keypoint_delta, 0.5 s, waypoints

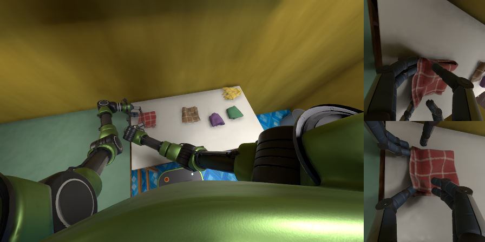R -306 815 379, 16 73 67, 94 -31 12, 28, tips 0 -23 145, 12 22 147, -12 22 147. L -338 818 486, 42 89 19, 86 -46 23, 29, tips 0 24 145, 12 -22 147, -12 -22 147. Base. Head -11 63. Camera 853, 0 89 45, 100 0 0

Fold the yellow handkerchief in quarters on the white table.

R492492494495502499503499500t500500500i500501500m500501500 L489490499503499502495503500t500500500i500500500m500500500 B500500500 E500500
